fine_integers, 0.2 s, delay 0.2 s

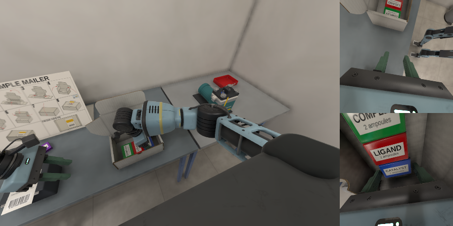R 502 -47 802, 1 -30 -96, 100 4 0, 86. L 441 242 909, 2 -49 -87, -100 -4 0, 40. Base. Camera 178 -31 1333, 63 -26 -73, -39 -92 0
50230,-4698,80188,20182,20953,-3045,8604,44064,24247,90941,19816,-18987,5180,4038,0,0,0

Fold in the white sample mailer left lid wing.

48997,-4845,87989,20842,21642,-1857,6419,49359,23791,91555,16728,-16088,8849,0,3,-2,1
